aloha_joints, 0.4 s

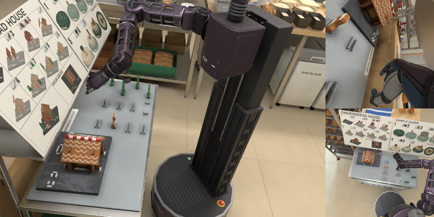R joints 90 48 -122 107 23 -59 54, 550 -229 115, 25 -52 -82, 89 45 -2, 25, tips 14 14 97, 12 67 100, 5 37 62, -9 34 55, -18 33 50. Torso joints 740. Base. Camera 789 755 855, -41 -66 -63, -89 45 11
[1.574, 0.830, -2.128, 1.872, 0.397, -1.027, 0.946, 0.31, 0.014, 0.014, 0.097, 0.012, 0.067, 0.100, 0.005, 0.037, 0.062, -0.009, 0.034, 0.055, -0.018, 0.033, 0.050, 0.740, 0.000, 0.000, 0.000]

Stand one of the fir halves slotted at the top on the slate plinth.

[1.574, 0.830, -2.128, 1.872, 0.397, -1.027, 0.946, 0.73, 0.013, -0.010, 0.104, 0.013, 0.089, 0.104, 0.005, 0.037, 0.062, -0.009, 0.034, 0.055, -0.017, 0.033, 0.049, 0.740, 0.000, 0.000, 0.000]
